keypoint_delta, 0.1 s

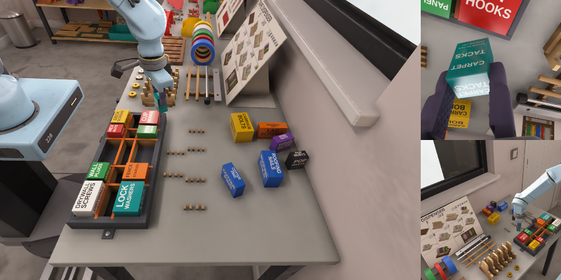R -133 374 531, 0 100 0, -54 0 84, 33. Base. Camera 510, 4 73 69, 100 -6 0

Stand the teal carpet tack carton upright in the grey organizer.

R450501469480500505520500493
